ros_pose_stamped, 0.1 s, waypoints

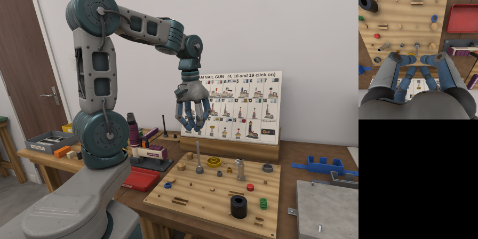R 498 -134 191, 0 0 -100, 77 64 0, 21, tips 0 -20 157, 20 0 157, 0 20 157, -20 0 158. Base. Camera -156 -351 446, 88 37 -31, 35 -93 -11
pose: {position: {x: 0.4977, y: -0.1337, z: 0.1911}, orientation: {x: -0.427, y: -0.904, z: -0.001, w: 0.001}}
gripper: {position: 0.0205}
thumb: {thumb_x: 0.0000, thumb_y: -0.0198, thumb_z: 0.1575}
index: {index_x: 0.0200, index_y: 0.0000, index_z: 0.1573}
middle: {middle_x: 0.0000, middle_y: 0.0197, middle_z: 0.1574}
ring: {ring_x: -0.0198, ring_y: 0.0000, ring_z: 0.1575}
base: {forward: 0.0000, left: 0.0000, turn_left: 0.000}

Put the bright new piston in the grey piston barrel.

pose: {position: {x: 0.4972, y: -0.1382, z: 0.1731}, orientation: {x: -0.434, y: -0.901, z: -0.002, w: 0.001}}
gripper: {position: 0.0209}
thumb: {thumb_x: 0.0000, thumb_y: -0.0198, thumb_z: 0.1567}
index: {index_x: 0.0202, index_y: 0.0000, index_z: 0.1576}
middle: {middle_x: 0.0000, middle_y: 0.0204, middle_z: 0.1578}
ring: {ring_x: -0.0200, ring_y: 0.0000, ring_z: 0.1578}
base: {forward: 0.0002, left: 0.0000, turn_left: 0.001}
